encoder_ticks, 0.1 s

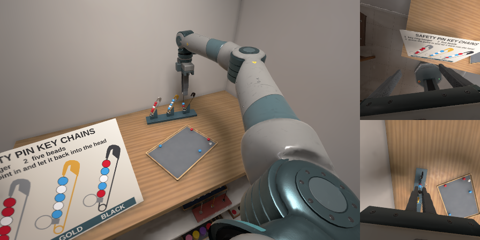R joints 101 59 -101 50 -85 92 -69, 643 -684 975, 0 0 -100, -86 52 0, 14. L joints 120 28 -91 104 -61 97 -103, 514 94 1172, 0 0 -100, 0 -100 0, 128. Torso joints 663. Base. Head -48 37. Camera 114 -66 1402, 54 -59 -60, -74 -67 0
3196,2724,904,2617,1078,3100,1267,14,3419,2371,1018,3232,1359,3148,880,128,663,0,0,2048,1506,2467

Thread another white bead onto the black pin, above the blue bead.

3159,2730,906,2627,1083,3063,1271,11,3419,2370,1018,3231,1359,3149,880,128,663,0,0,2048,1507,2467
